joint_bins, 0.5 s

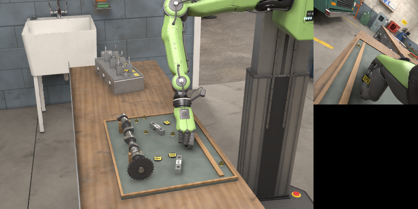R joints -53 83 95 -6 85, 334 -502 866, 0 0 -100, 100 -4 0, 13, tips 18 27 107, 17 65 108, 7 44 68, -10 40 60. Torso joints 792. Base. Camera 1437 -722 1562, -90 9 -43, 11 99 -1

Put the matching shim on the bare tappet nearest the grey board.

127 130 128 128 130 0 128 128 128 128 128 128 128 128 125 128 129 127 156 128 128 128
